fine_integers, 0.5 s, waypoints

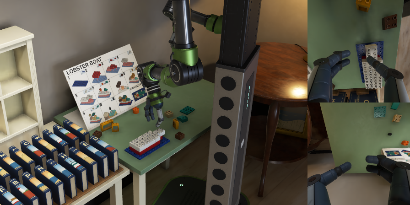R 260 -305 996, 0 0 -100, 26 97 0, 30, tips 0 -24 130, 12 23 131, -12 23 131. L 200 127 820, 4 -2 -100, -84 54 -4, 39, tips 0 28 145, 12 -28 146, -12 -28 146. Base. Camera -534 1718 1967, 36 -78 -51, -91 -42 1
25999,-30487,99559,-4051,-31153,65,2975,0,-2415,12952,1151,2260,13077,-1152,2280,13057,20037,12671,81977,-14908,27346,-535,3864,0,2759,14501,1152,-2808,14633,-1151,-2824,14619,0,0,0

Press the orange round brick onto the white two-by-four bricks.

26066,-30534,99516,-4050,-31143,57,3032,0,-2420,12946,1151,2254,13107,-1151,2256,13048,29100,4873,81559,-4602,30915,-122,4147,0,3015,14566,1151,-2841,14719,-1152,-2846,14705,12,-5,0
